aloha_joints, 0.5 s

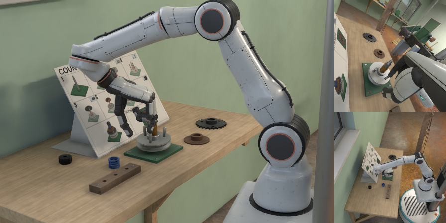R joints 1 25 88 -70 127 101, 523 -123 96, -7 -7 -99, -81 -58 10, 25, tips 22 34 176, 21 98 178, 9 62 105, -14 57 94, -30 55 85. Torso joints 392. Base. Camera -124 1343 652, 34 -89 -30, -94 -35 -2
[0.018, 0.431, 1.543, -1.230, 2.223, 1.760, 0.18, 0.022, 0.034, 0.176, 0.021, 0.098, 0.178, 0.009, 0.062, 0.105, -0.014, 0.057, 0.094, -0.030, 0.055, 0.085, 0.392, 0.000, 0.000, 0.000]

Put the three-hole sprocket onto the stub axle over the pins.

[0.031, 0.367, 1.451, -1.364, 2.424, 1.543, 0.19, 0.022, 0.034, 0.176, 0.021, 0.100, 0.178, 0.009, 0.062, 0.106, -0.014, 0.057, 0.094, -0.030, 0.056, 0.084, 0.392, 0.000, 0.000, 0.000]
